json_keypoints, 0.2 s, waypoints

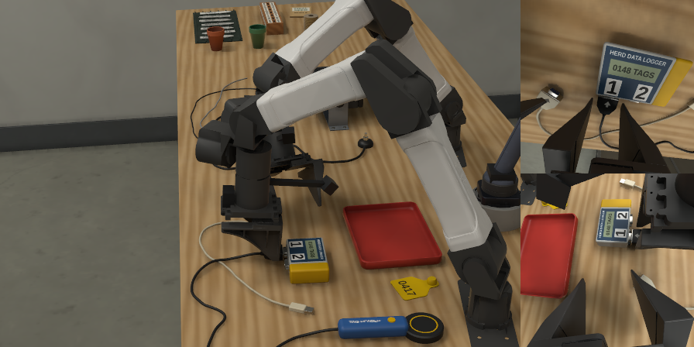R 362 54 53, -24 53 -81, 92 40 0, 75. L 399 152 24, 7 1 -100, -12 99 0, 46. Camera 301 1363 813, 9 -88 -47, -100 -8 -3
{"right": {"points": [390.5, -9.9, 150.9, 318.7, 34.8, 53.4, 405.7, 72.9, 53.0]}, "left": {"points": [389.8, 151.3, 143.8, 394.7, 184.8, 24.1, 402.9, 119.3, 24.3]}}

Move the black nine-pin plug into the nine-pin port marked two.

{"right": {"points": [390.5, -9.9, 150.9, 318.7, 34.8, 53.4, 405.7, 72.9, 53.1]}, "left": {"points": [390.8, 150.5, 136.5, 396.7, 176.7, 16.9, 402.9, 127.1, 16.8]}}
